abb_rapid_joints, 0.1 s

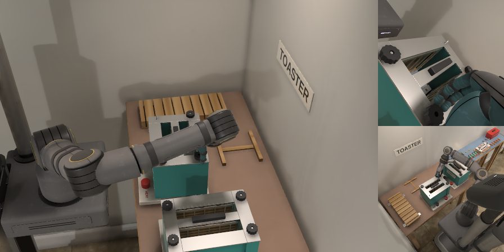R joints -108 -67 -85 84 -30 93 -82, 441 -63 170, 0 1 -100, -17 99 1, 33, tips 13 16 104, 18 62 105, 3 62 106. Torso joints 530. Base. Camera 271 -900 1009, 13 75 -65, 99 -16 0
MoveAbsJ [-108.2,-66.5,-84.8,84.1,-29.7,92.5,-81.7], vmax, fine, tool0;
g_MoveTo 32.7;
Set_thumb [12.7,16.5,104.4];
Set_index [18.2,62.0,105.1];
Set_middle [2.9,61.6,105.6];
Set_torso [530.4];
Set_base [0.0,0.0,0.0];

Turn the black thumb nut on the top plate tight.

MoveAbsJ [-108.6,-66.4,-84.9,83.8,-29.8,93.2,-82.2], vmax, fine, tool0;
g_MoveTo 33.0;
Set_thumb [12.4,16.0,104.4];
Set_index [18.2,62.1,105.0];
Set_middle [3.0,61.5,105.6];
Set_base [-0.1,-0.1,0.0];
